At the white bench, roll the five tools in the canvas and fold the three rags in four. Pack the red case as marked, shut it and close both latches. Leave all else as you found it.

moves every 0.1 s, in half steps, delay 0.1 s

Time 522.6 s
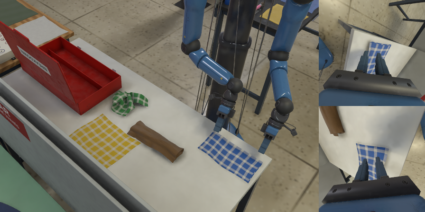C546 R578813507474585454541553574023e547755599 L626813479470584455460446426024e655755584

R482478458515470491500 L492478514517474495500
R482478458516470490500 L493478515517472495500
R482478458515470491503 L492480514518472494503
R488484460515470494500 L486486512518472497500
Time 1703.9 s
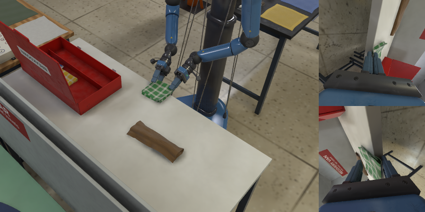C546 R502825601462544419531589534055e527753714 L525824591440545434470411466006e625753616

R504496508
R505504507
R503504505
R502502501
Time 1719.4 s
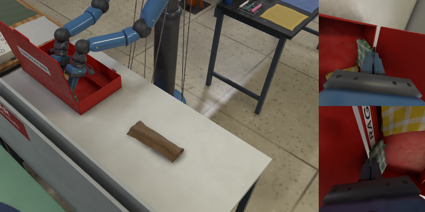C546 R377797574489585448559548565007e423743674 L395797557467588464441452435008e484742617

R498500499 L499500502
hold
L500498500
hold
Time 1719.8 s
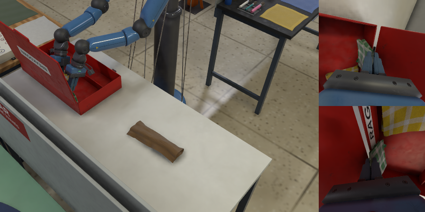C546 R377797573489585448559548565007e423743673 L395797557467588464441452435008e484742617

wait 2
R503506500 L501506498501500498500
R503514500500502500500 L503514500
R506518502 L504518501
R509518505499500502500 L509520505
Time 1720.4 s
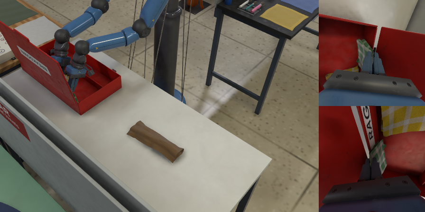C546 R377799573489585448559548565007e423743673 L395798557468588465441452435008e484742617

R512516510 L512518510499500502500
R515514517498500503500 L516514515498500503500
R515512517 L515512517495500503500
R515516517496500502500 L515514517
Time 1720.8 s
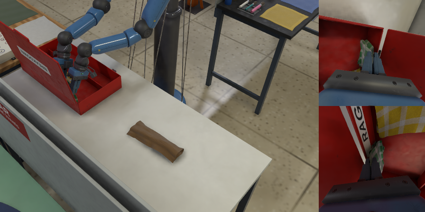C546 R380802575487584447559550564007e426745676 L398803559467587464441451435008e487744619

R514516514496500502500 L513516516498500503500
R514518514498500503500 L512516514
R512518514 L514520514
R513520516 L513520513
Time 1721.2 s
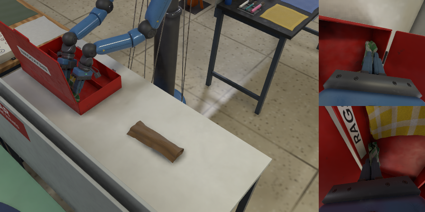C546 R383806579486582445558552563007e429748681 L401806562465586462442448437008e492747622

R513520513 L513520516499500502500
R514520514 L513520516
R513518516 L513518513
R513518516 L514518514
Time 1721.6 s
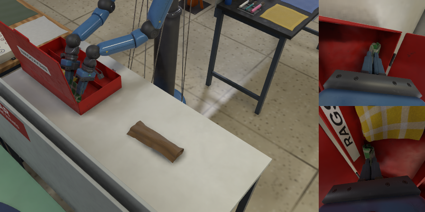C546 R386811582485582445558552563007e431750684 L404811566465585461443448437008e495749624

R513518516 L513518516
R513516516 L515518517
R515518517 L515516517
R516518515 L515516517501502498500
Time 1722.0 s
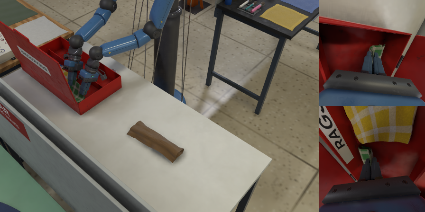C546 R389815585485582445558553563007e433751688 L407815569465585461443448437008e498750626

R516516515 L515518517
R516516518501500498500 L516516515501500498500
R516516518 L518514517
R515512517502500497500 L516514518502500497500
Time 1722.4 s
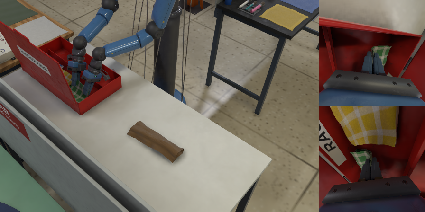C546 R392819589486582445558552563007e435752691 L410819572465586462442449437008e501751628

R516510518 L516510518502500497500
R516506518502500497500 L515506517504500498500
R513504516504500495500 L513504516505500497500
R510502510 L511502512
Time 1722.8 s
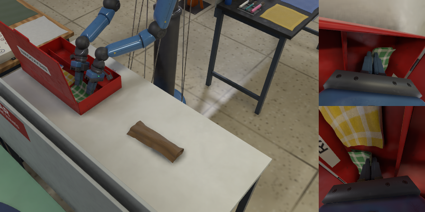C546 R396821593487583446559550564007e437753694 L414821576467587464441451436008e504752630

R506502505503500500500 L505500507501500498500
hold
hold
hold
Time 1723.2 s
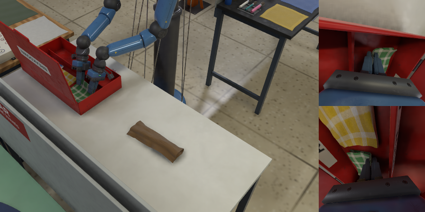C546 R397822594488585448559548565007e437753695 L415821578468588465440453435008e505753631

R497494498 L498498499
R495492496 L497494495
R497494498
R498498499
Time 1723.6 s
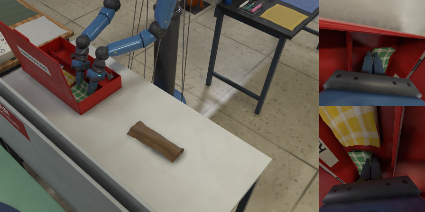C546 R396821594488585448559548565007e437753695 L415821577468588465440453435008e505753630

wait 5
L502500501
hold
hold
hold
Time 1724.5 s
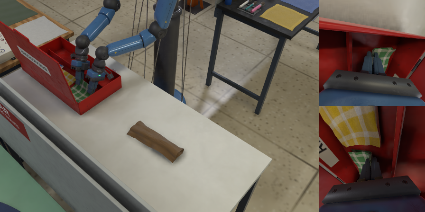C546 R396821594488585448559548565007e437753695 L415821577468588465440453435008e505753630

R500500500498500499512 L500498500499498502511
hold
L500500500500500500500
hold
hold
